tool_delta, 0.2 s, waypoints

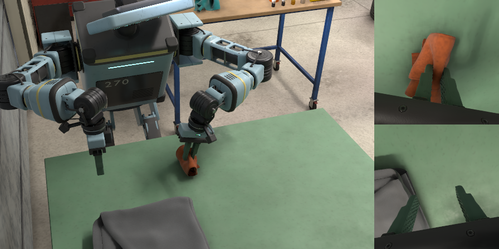R -264 927 1075, 2 100 -9, -24 9 97, 61. L 3 1035 1240, -24 97 -8, -93 -25 -26, 14. Base. Camera 1091, 0 59 81, 100 0 0

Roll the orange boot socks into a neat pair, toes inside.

R500500500 L500492500484500501495 B500500500
